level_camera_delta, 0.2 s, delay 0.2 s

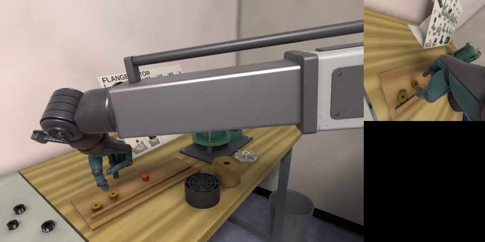R -183 311 485, 0 100 0, 23 0 97, 16, tips 15 23 122, 15 72 123, 7 36 87, -8 32 78, -18 32 70. Base. Camera 1194, -1 33 94, 100 4 0

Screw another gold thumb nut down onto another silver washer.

R500539500500500500501t500500500i500500500m500500500r500500500l500500500 B500500500
